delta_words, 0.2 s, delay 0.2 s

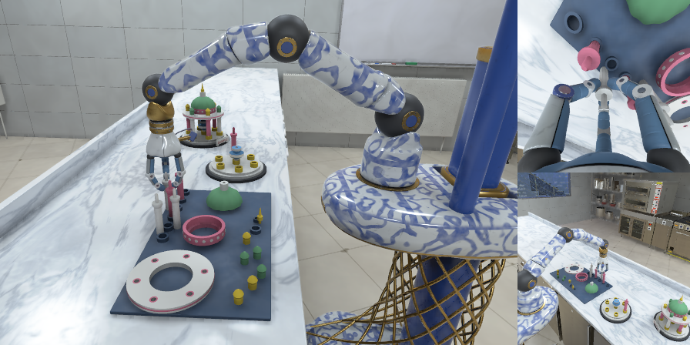R -236 423 845, 0 100 0, 25 0 -97, 14, tips 0 -14 147, 13 7 147, -13 8 147. Base. Camera 509, 1 41 91, 100 -2 0

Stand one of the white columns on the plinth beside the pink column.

R up 7 close 14t500504498i493497497m506496497
